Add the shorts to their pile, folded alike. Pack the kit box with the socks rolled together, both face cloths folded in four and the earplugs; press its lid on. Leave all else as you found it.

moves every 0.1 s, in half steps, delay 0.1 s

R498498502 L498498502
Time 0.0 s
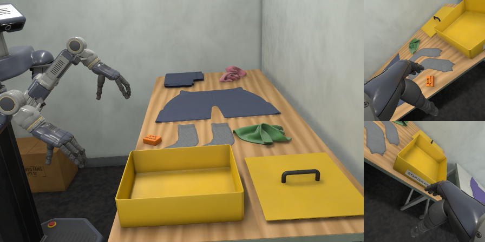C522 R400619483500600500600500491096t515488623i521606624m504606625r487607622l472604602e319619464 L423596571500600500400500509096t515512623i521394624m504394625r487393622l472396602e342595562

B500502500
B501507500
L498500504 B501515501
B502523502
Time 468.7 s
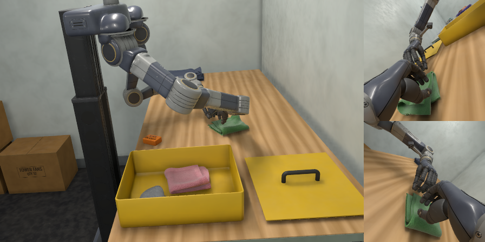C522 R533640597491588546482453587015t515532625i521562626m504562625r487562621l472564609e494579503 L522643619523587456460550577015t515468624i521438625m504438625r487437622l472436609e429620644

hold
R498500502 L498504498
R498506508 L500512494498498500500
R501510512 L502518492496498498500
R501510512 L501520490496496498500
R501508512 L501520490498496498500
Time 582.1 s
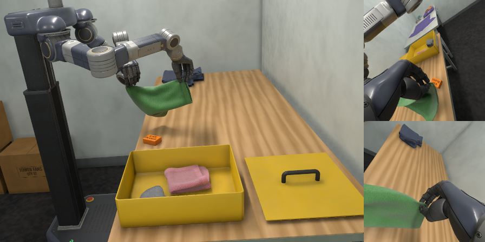C522 R491598617501600504535496594001t517543622i522559625m504558625r487553622l472555609e426554538 L432598617506598483469518593000t516456622i522441626m504444624r488447621l473444609e414608703

L498498502500500500500
R498498502
hold
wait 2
R501498512 L501498514
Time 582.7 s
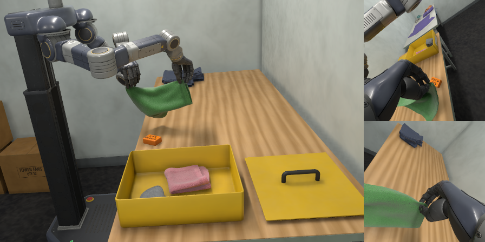C522 R491598617501600504535496594001t517543622i522559625m504558625r487553622l472555609e426555538 L432598617506598483469518593000t516456622i522441626m504444624r488447621l473444609e414608703

R501498524 L504498526
R504498532 L504500534502502502500
R504498532 L504500534
R504500532 L504500532
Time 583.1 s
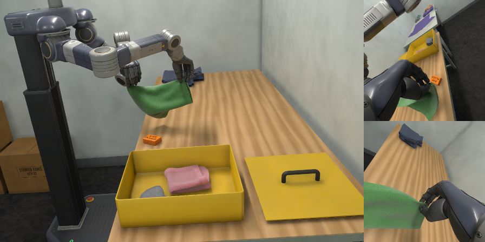C522 R491598621501600504535496594001t517543622i522559625m504558625r487553622l472555609e428555541 L433598622505599484469517594000t516456622i522441626m504444624r488447621l473444609e412609706

R504500530e517490519 L502500534502500500500
R502500530e519492523 L502500534
R502500530e517498523 L504500534502502500500
R502500532 L502502534
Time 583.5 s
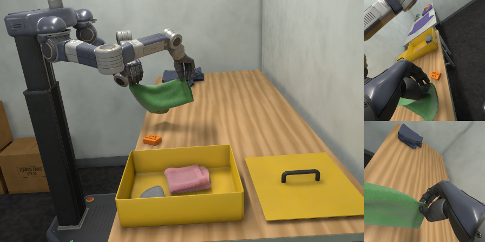C522 R493599627501600503535496594001t517543622i522559625m504558625r487553622l472555609e432553545 L434598629505599485469516594000t516456622i522441626m504444624r488447621l473444609e409611709

R502502532 L502504532502500500500
R502502532 L502502532502500502500
R500502530 L502504534
R500502530 L500506534502502500500
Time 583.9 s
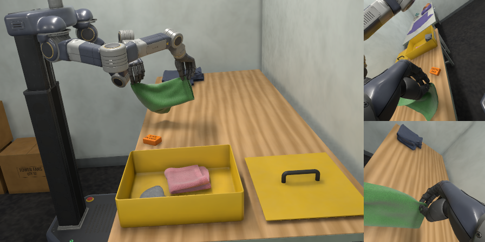C522 R493599634501600504535496594001t517543622i522559625m504558625r487553622l472555609e435553549 L435599636504599486470514594000t516456622i522441626m504444624r488447621l473444609e405612711

R500504532 L498510534504500500500
R500510534 L498518536
R500516534e513502525 L498524536502500500500e458516506
R498520534 L498528534504502502500
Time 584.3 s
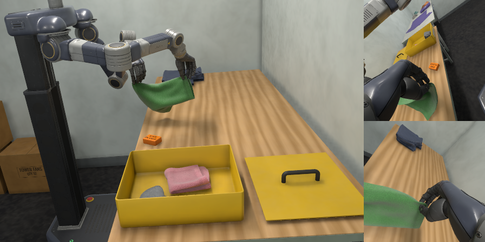C522 R494601641501600504535496594001t517543622i522559625m504558625r487553622l472555609e438554554 L435602644504599488470513594000t516456622i522441626m504444624r488447621l473444609e398614713

R498522532 L498532528
R498528528 L499534520
R497530522 L499532510504500500500
R497528514 L498534500
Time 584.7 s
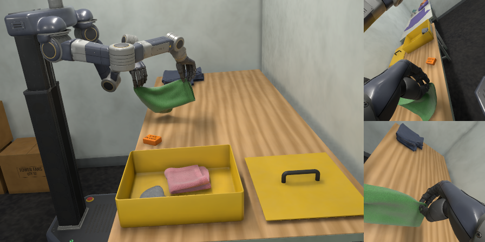C522 R494606649501600503535496594001t517543622i522559625m504558625r487553622l472555609e440556559 L435609651503599489470511595000t516456622i522441626m504444624r488447621l473444609e388618711

R496528508 L498536492504502502500
R498530500502500498500 L497536488506502502500
R498532494e496518498 L497538484506502502500
R497534490502500498500e494518494 L497538480504504502500
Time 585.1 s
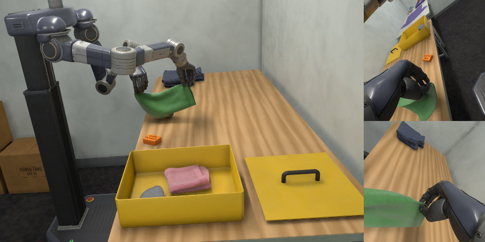C522 R494613651502600504535496594001t517543622i522559625m504558625r487553622l472555609e440560561 L435617650502600493471507595000t516456622i522441626m504444624r488447621l473444609e382620707

R497534490504500500500e494522496 L497534480504502500500
R497534490 L497530480504502500500
R497532488502500498500 L499526478506502502500
R497528486502500498500 L499524478506502502500
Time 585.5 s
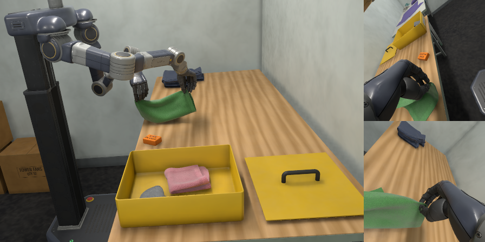C522 R494621649502600506535494593001t517543622i522559625m504558625r487553622l472555609e438564560 L435625645501600496473504596000t516456622i522441626m504444624r488447621l473444609e378621704

R497524484504500498500 L499522476504502500500
R497522482506500498500 L496520474504502500500
R497520480506500498500 L496518472506502502500
R497518478506500498500 L498518472
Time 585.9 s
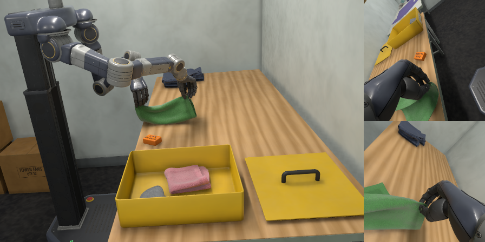C522 R494627645503600509535491593001t517543622i522559625m504558625r487553622l472555609e435570557 L435630640500600500475500597000t516456622i522441626m504444624r488447621l473444609e380620705

R497516476506500498500 L498516472504502500500
R495516476506500498500 L498514472504502500500
R494514474506500498500e483516483 L498512470504502500500
R494512474506500498500 L496510470504500502500
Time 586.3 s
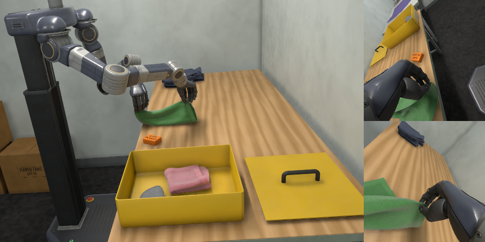C522 R494631640505599513535486593001t517543622i522559625m504558625r487553622l472555609e431575553 L435634634499600504476496597000t516456622i522441626m504444624r488447621l473444609e386619706

R497508476504500498500 L496508472504500502500
R497504486 L499504484
hold
hold
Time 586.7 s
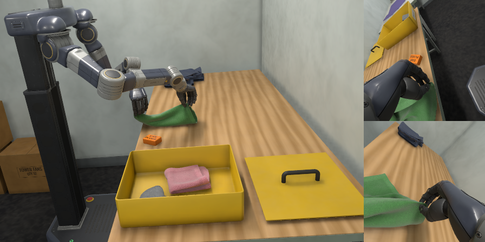C522 R493633635506598516535483592001t517543622i522559625m504558625r487553622l472555609e428578550 L435636628498600507477492597000t516456622i522441626m504444624r488447621l473444609e393618706

hold
hold
hold
hold
R498500492502500500500 L497504490
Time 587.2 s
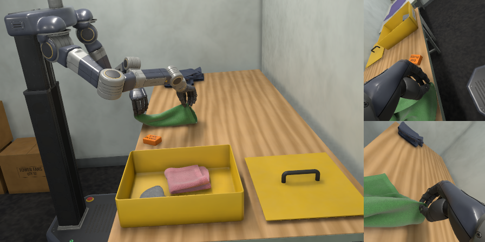C522 R493633636506599516535483592001t517543622i522559625m504558625r487553622l472555609e428578550 L435636628498600507477493597000t516456622i522441626m504444624r488447621l473444609e392618706

R497502482504500498500 L497508480500502500500
R495504476 L497510476502502500500
R495504476502500500500 L497510476502502500500
R497502476502500500500 L499512476
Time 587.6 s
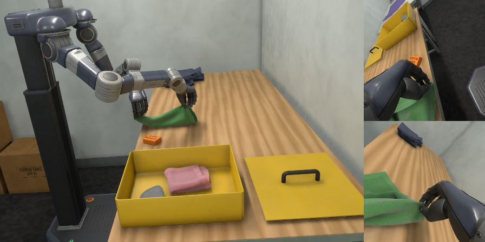C522 R493634632507598518535481592001t517543622i522559625m504558625r487553622l472555609e425580548 L435637625498600508477492597000t516456622i522441626m504444624r488447621l473444609e395617705

R495502478504500500500 L499510476500502500500
R495502478504500498500 L499510476
R497504478 L499510476
R497502478502500500500e489502491 L497510476502502500500
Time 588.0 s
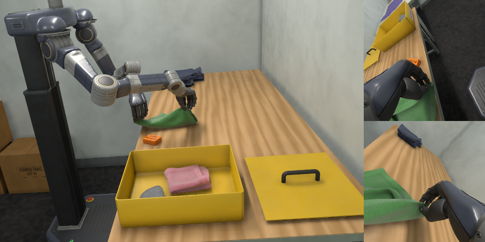C522 R492635627508598520534478591001t517543622i522559625m504558625r487553622l472555609e421582545 L435640619498600508479491597000t516456622i522441626m504444624r488447621l473444609e399616704

R495502478502500500500 L497510476
R497502478502500498500 L499510476
R497502480504500498500 L499510480
R497502486502500500500t500511496 L497504488500500500500
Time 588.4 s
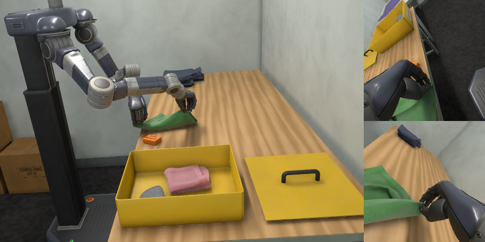C522 R492635622508597522534477591001t517543622i522559625m504558625r487553622l472555609e418583543 L435642614498600510480490597000t516456622i522441626m504444624r488447621l473444609e403615701

R498500494t500510496i499490497
R498498498498500500500t500506498i499492497m500497499r500502500l500502500 L498500502
R500498498496500500500t499495501i499498499m500502500r500507500l500507500
R500498498t499489502i500503499m500504500r500509500l500508500
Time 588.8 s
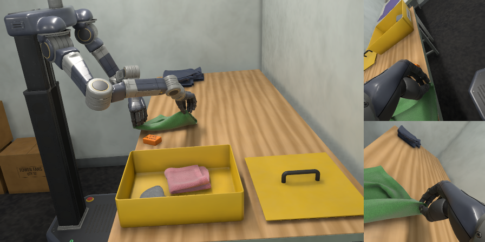C522 R492636620508597522534476591001t516543622i521560626m504558625r487554622l472556609e417584542 L435643612498600510480490597000t516456622i522441626m504444624r488447621l473444609e404614700

R498498496t499488502i500503500m500504501l500507500
R498498496498500500500t499488502i500507501m500506501r500507500l501507500
R500498498t500494501i500504501
R500500498498500502500t500495500i500505500m500505500r500506500l500506500
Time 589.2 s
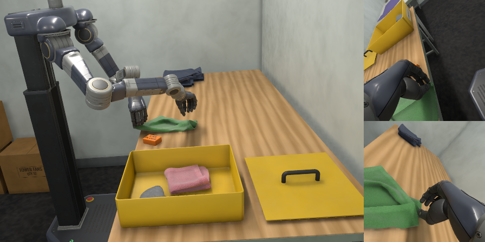C522 R492636619508597521534478591017t515530624i521563625m504563625r487563622l472565609e417583542 L435643612498600510480490597000t516456622i522441626m504444624r488447621l473444609e404614700

R500498498498500502500t500498500i500502500m500502500r500503500l500503500
R500490498496502502500t500496500i500504500m500504500r500504500l500504500
R500484498492504502500
R502482496490504503500t500496500i500504500m500504500r500504500l500504500
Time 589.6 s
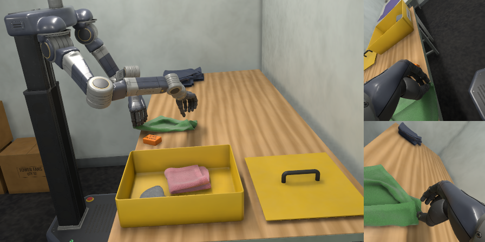C522 R493635618507598519535480591027t515526625i521568626m504568625r487569622l473571609e418582542 L435643612498600510480490597000t516456622i522441626m504444624r488447621l473444609e404614700

R504480498492504502500r500502500l500502500
R504480498492504502500t500496500i500503500m500503500r500503500l500503500e516470497
R502482498492504504500
R502482498490504505500t500496500i500503500m500504500r500503500l500504500
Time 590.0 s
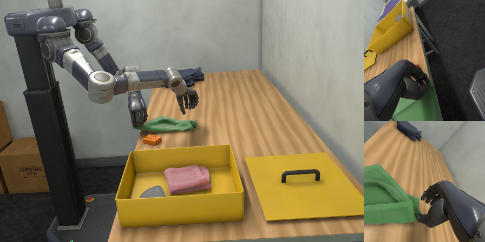C522 R494631616505599512538487591035t515522625i521572626m504572625r487572622l473574609e421576541 L435643612498600510480490597000t516456622i522441626m504444624r488447621l473444609e404614700

R502482498492504502500t500498500
R500488498496504500500m500502500
R498496500498502500500
hold
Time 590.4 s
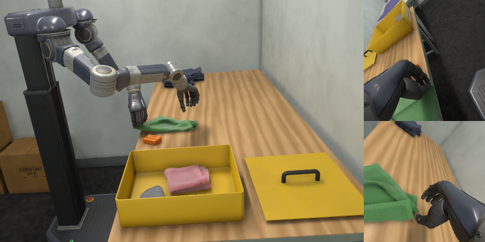C522 R495628615503600507542492591041t515519625i521575626m504576626r487575622l473578609e423571540 L435643612498600510480490597000t516456622i522441626m504444624r488447621l473444609e404614700

R498498502
hold
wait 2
L498498504e510496503
Le510496503
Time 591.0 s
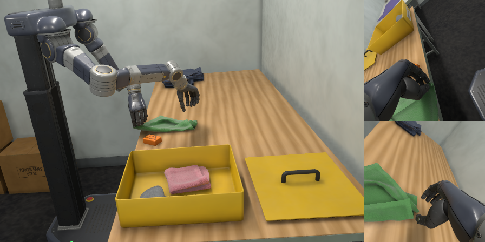C522 R495628615503600507542493591041t515519625i521575626m504576626r487575622l473578609e424571541 L435643612498600510480490597000t516456622i522441626m504444624r488447621l473444609e404614700

hold
hold
L498500500
Rm500499500l500499500 L498500502
R502504504498498500500 L504504508
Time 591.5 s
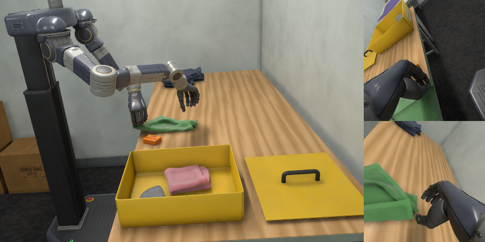C522 R495628615503600507542493591041t515519625i521575626m504576626r487575622l473578609e424571541 L435643612498600510480490597000t516456622i522441626m504444624r488447621l473444609e405614701

R506510506t500501500i500499500r500499500 L513510513
R510514507498496502500m500499500l500499500 L517514517498500498500
R510514505498496502500t500502500i500498500l500499500 L517512517496500498500
R510516507498496500500m500499500l500499500 L517512517
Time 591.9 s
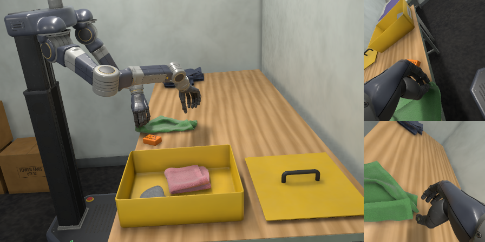C522 R497631616502600505539494592040t515519625i521574626m504574625r487575622l472577609e425572543 L438646615498600509480491598000t516456622i522441626m504444624r488447621l473444609e404615702

R510516507498496500500r500498500l500498500 L517512515496500500500
R510516507496496500500m500499500 L509506512t501490496i499510496r500499500
R512516507496496500500i500499500l500498500 L502500506498500498500t500501500i499504498m500498501r500495500l500496500
R512516507498496500500t500502500m500498500 L498496502t499510502i499499500m500495502r500492500l500493500
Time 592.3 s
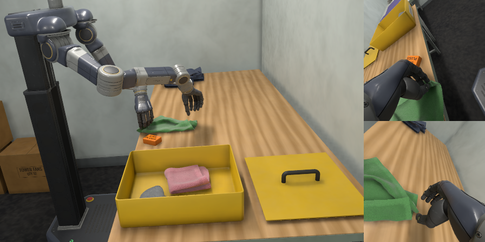C522 R499635618501600503537497593037t515520625i521573626m504573625r487573622l472575609e428573547 L441647617498600506480493598000t516456622i522441626m504444624r488446621l473444609e401615704

R510516507498496500500i500498500m500498500r500499500l500499500 L498496504498500500500t499511502i499498499
R510516505496496500500t501505499i500496499 L498498504498500500500t500514502i500493500m500494501r500493500l500493500
R510514505496496500500t500501500i500499500r500498500l500499500 L498498504498500498500t500505501i500497500m500498500r500497500l500497500
R510512507498496500500m500499500e515496525 L498496502496500498500t500507500i500494500m500494500r500494500l500493500
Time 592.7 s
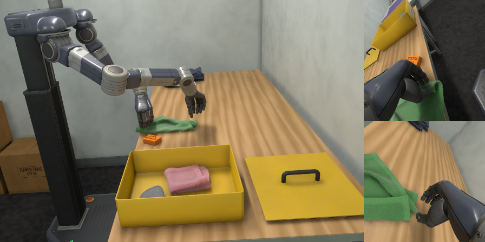C522 R502639619501600501534499594031t515524624i521570625m504571625r487572622l472574609e431575552 L441647618499600505480495598017t515469624i521437625m504438626r488437621l472436609e400616704

R508512506498496500500t500499500i500501500 L498494504t500502500i500498500m500497500r500497500l500497500
R504506504 L501484516498502500500t500505500i500495500m500494500r500495500l500494500
R500502502 L504472530498502500500t500502500i500497500m500498500l500498500
L506466538496502500500t500505500i500495500m500496500r500495500l500495500
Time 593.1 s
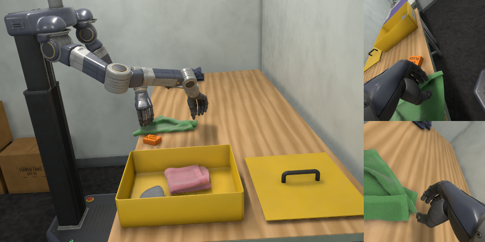C522 R504641620500600500532500595032t515523624i521570625m504570625r487571622l472573609e433574556 L441645620499600503481497598026t515473625i521433625m504432625r488432621l472430609e398616705

L508466542496502498500t500502500i500498500m500498500r500498500l500498500
L511470543498502498500t500505500i500496500m500495500r500496500l500495500
L513474545498504500500t500503500i500498500m500498500r500498500l500498500
L513482547496504500500t500505500i500495500m500495500r500495500l500496500
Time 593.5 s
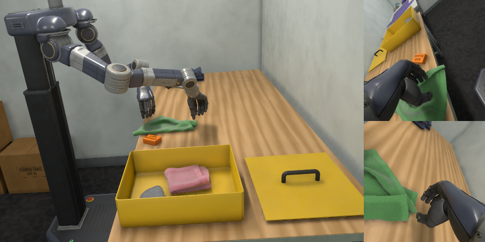C522 R504641620500600500532500595032t515523624i521570625m504570625r487570622l472573609e433574556 L444638629500600500482500598034t515478625i521429625m504428626r488428621l472426609e395617708

L515488549496502500500l500497500
L515494551498502500500
L517500551498502500500
L519504551498502500500
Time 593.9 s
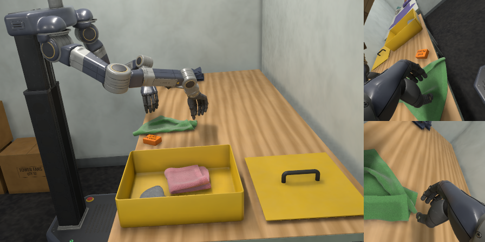C522 R504641620500600500532500595032t515523624i521570625m504570625r487570622l472573609e433574556 L447636640500600497484503599042t515481625i521425625m504424626r488424621l472422609e392617710

L519508551
L521512549498502500500
L521514547e501496516
L523518547e503496518
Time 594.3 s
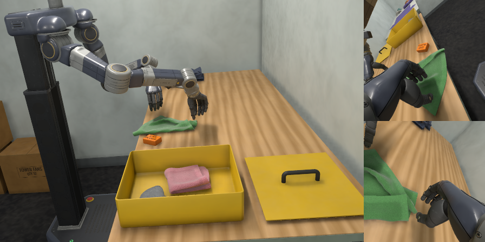C522 R504641620500600500532500595032t515523624i521570625m504570625r487570622l472573609e433574556 L452638651500600496485504599042t515481625i521424625m504424626r488424621l472422609e389617712

L521522545500502498500
L520524541498502498500
L518524537498502500500
L511516523
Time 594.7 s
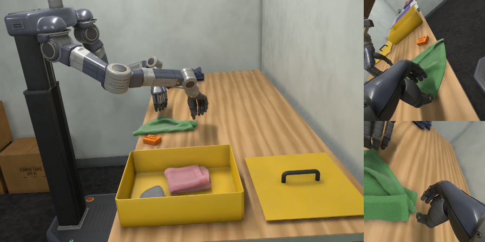C522 R504641620500600500532500595032t515523624i521570625m504570625r487570622l472573609e433574556 L457643660501600495487506599042t515481625i521424625m504424626r488424621l472422609e389617715

hold
hold
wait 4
L498500498
hold
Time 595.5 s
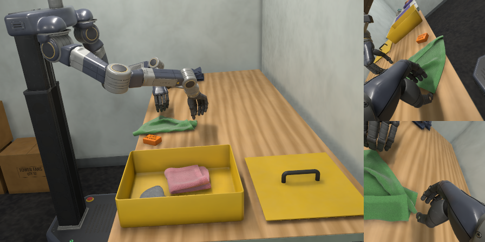C522 R504641620500600500532500595032t515523624i521570625m504570625r487570622l472573609e433574556 L458644662500600495487505599042t515481625i521424625m504424626r488424621l472422609e389617715

hold
hold
R496506500502502500500 L498506502500502500500
R496514498502504500500 L498516504500504500500
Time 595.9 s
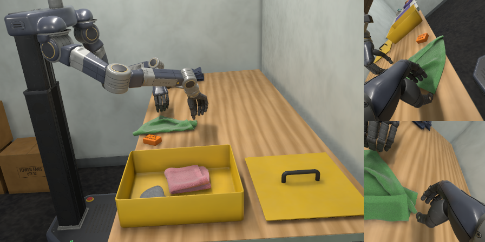C522 R504641620500600500532500595032t515523624i521570625m504570625r487570622l472573609e433574556 L458645662500600495487505599042t515481625i521424625m504424626r488424621l472422609e389617715

R496516498502504500500 L498520504500504500500
R496516498502504498500 L498518506500504500500
R496516498502506498500 L500518506500504498500
R496516498 L500518504500504498500
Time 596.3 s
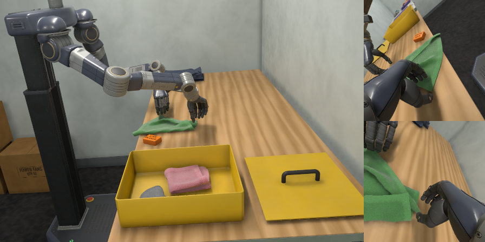C522 R504645619501600502535498594032t515523624i521570625m504570625r487570622l472573609e432577556 L458649663500600495490505599042t515481625i521424625m504424626r488424621l472422609e389617715

R496516496502504500500 L498520502500504500500
R496516498502504500500 L498520502
R496516498502504498500 L498518500
R498512500 L498512500
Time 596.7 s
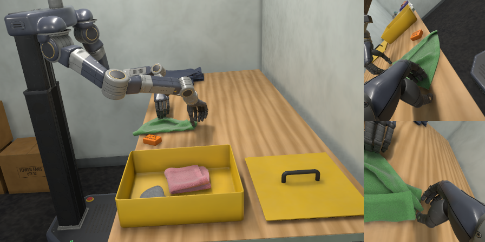C522 R503649619501600503538497592032t515523624i521570625m504570625r487570622l472573609e430580556 L459654664500600494492506600042t515481625i521424625m504424626r488424621l472422609e388617715

R498510500500500500500 L498506500
R498512502r500498500l500498500 Lt501498500r500503500l500502500
Rt500505499i500498499m500498499r500495500l500494500 L498508498t501494500i500502500m500502500r500506500l500505500
Rt500503500i500497500m500497500r500498500l500497500 Lt501489498i500505499m500503499l500505500
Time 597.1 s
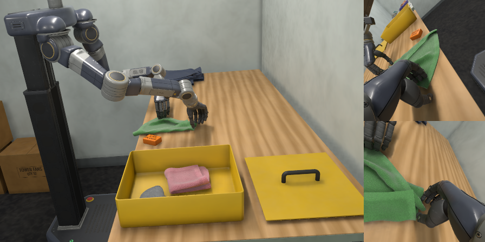C522 R503652619501600504538496592032t515523624i521570625m504570625r487569622l472572609e430581557 L459654664501600495492505600042t515481624i521424625m504424625r488425621l472424609e388617714

R500498500t500506499m500498500r500497500l500497500 L498506496498500500500t501482497i500508499m500505499
Rt501512497i500494499m500497499r500498500l500498500 L498506494i500507499r500502500l500502500
R498498498502500500500t502518495i499490498m500495499r500496500l500496500 L498504494t501487497i500507499m500504499r500502500l500503500
Rt501515496m500495499 L498504496498500500500t501489497i499509499m500505500r500504500l500504500
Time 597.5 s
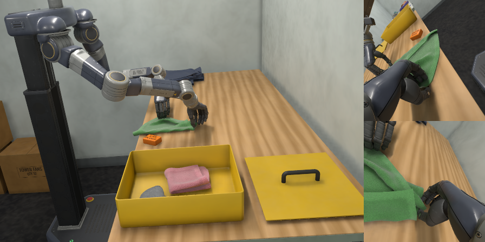C522 R504652619501600504538496592017t516534622i521565624m504567624r487565622l472568609e430582557 L459655663501600494492506600020t516465622i521431624m504430624r488430621l472428609e388617714

Ri500494498m500495499r500497500l500497500 Lm500505500r500504500l500504500
R498498502500500498500t500505499i500496499m500496499r500497500l500497500 L498502498t500494499i500507499m500504500r500504500l500504500
Rt500505499m500497500r500496500l500496500 L498502498498500500500i500505499m501504500r500504500l500504500
Ri500495499m500497500 L498502498i500505499m500503500r500504500l500504500
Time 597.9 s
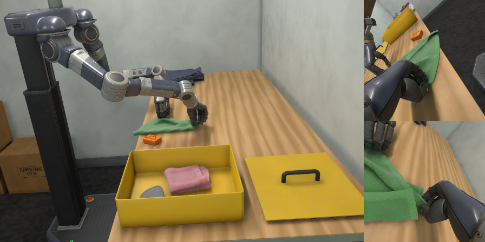C522 R503652619502600505538495592002t517543620i521560623m504561623r487561622l472563609e429582557 L459655662501600493493507599004t517456620i521438624m504435624r488435621l472433609e388617714

R498498500502500500500t500506499i500494499m500497500r500497500l501497500 L498502498t500499500m500503500r500504500l501504500
Rt500506498m500497499 L498502496498500500500t500498500m500503500
Ri500492498m500497499r500498500l500498500 Lr500502500l500502500
R498500500502500498500t500507497m500496499r500498500l500498500 L498502498498500500500t500495499i500504500m500502500r500502500
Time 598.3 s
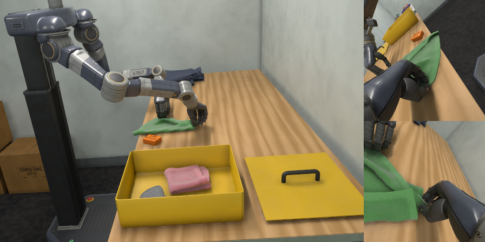C522 R503652619502600505538494592001t517544621i521560624m504559624r487558622l473560609e429582556 L459655661501600491493509599002t516457621i521441623m504439624r488439621l473438609e388617714

Rl500498500 L498502496498500500500t500493497i500505499m500503499l500502500
Rt500508497i499492497r500498500 L498502496498500500500t500492497i500505499m500503500r500502500
R498498498502500500500t500509497i499491497m500496499l500499500 L498502496496500500500t501491497i500505499m500503500r500502500l500502500
L498502496
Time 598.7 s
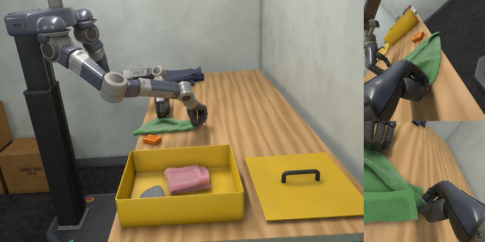C522 R503652619503600506538493592000t517543621i521559625m504558624r487556622l473558609e429583556 L459655660501599489493511599000t516456621i521443624m504441624r488442621l472440609e388617714

R498498500502500500500l500499500 L498502496496500500500t501490496i500506498m500503499r500502500l500502500
Rt500510496i500490497m501496498r500499500l500499500 L498504494496500498500m500504499r500502500l500502500
R498500500502500498500l500499500 L498504496496498500500i499506498
hold
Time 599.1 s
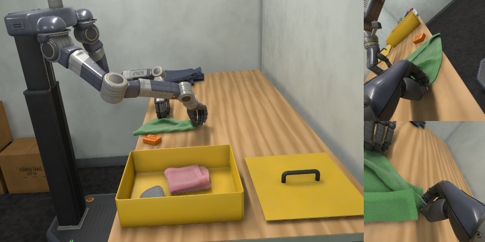C522 R504652619503600508538492592000t517543621i521559625m504558625r487555622l472557609e428583556 L459655659501599486493514599000t516456621i521443624m504442624r488444621l472442609e387618713

R498498500500500500500m500495499l500499500 L498502498498500500500t501489496
Li500506498
Rt500511496i499490497r500499500 Lr500501500l500501500
Ri499489497m500495498 Li500507498m501504499
Rl500499500
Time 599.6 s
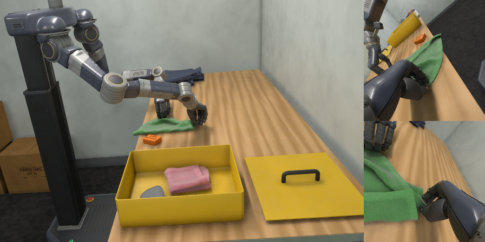C522 R504652619503600508538491592000t517543622i521559625m504557625r487554622l472555609e428584556 L459655659501599484492516598000t516456622i521443624m504442624r488445621l472443609e387618713

Rt501512495i500489496r500499500 Lt501489495
Rt501513495i500489496m501495498r500498500l500499500 Li499507498r500501500l500501500
hold
Lt501488495
Ri499488496m500494498l500499500 Li500507497m500505498
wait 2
Rt500514494m500494497
R498494502 L496498500502500500500
R500486506498500500500e510486501 L494486498504500500500
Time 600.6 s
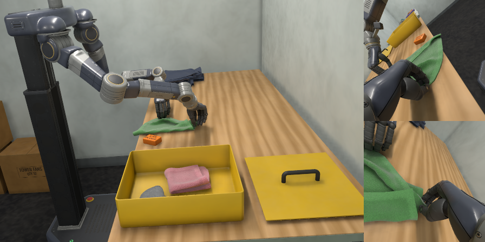C522 R504652619503600508538491592000t517543622i521558626m504556626r487551622l472553609e428584556 L459655659501599484492516598000t516456622i521444624m504442624r488446621l472444609e387618713

R501480510e514480501 L494476494504498500500
R501476514498500500500 L494470494504498500500
R503474512498500502500 L492470494504500500500
R501472512496500502500 L492468492504498500500
